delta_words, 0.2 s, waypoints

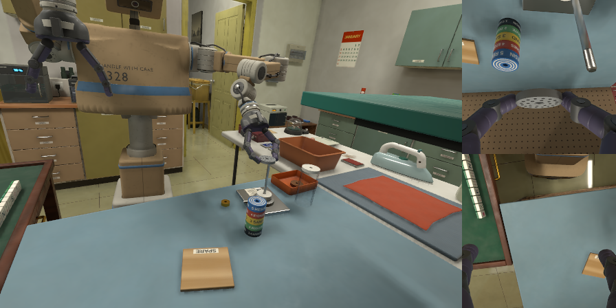R -351 72 527, 0 100 0, 95 0 33, 126, tips 0 -74 146, 0 74 147. L 123 234 615, 32 70 -63, 89 1 46, 43, tips 0 30 146, 0 -30 146. Base. Camera 425, 3 35 94, 100 -8 0

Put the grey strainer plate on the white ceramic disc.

R right 0 tipaway 0 L right 16 up 6 away 43 tipaway 1 ccw 3 close 15t500491498i500513497 B500500500
